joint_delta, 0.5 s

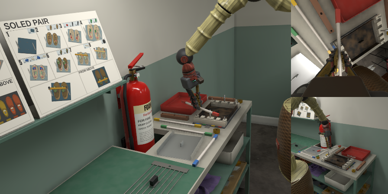R joints 8 21 31 86 -15 53 48, 568 -129 112, -18 -19 -96, -69 -68 26, 11. Torso joints 210. Base. Camera 462 1263 645, 25 -91 -32, -97 -23 -9

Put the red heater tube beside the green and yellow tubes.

R437593505431459422336496 B500500500
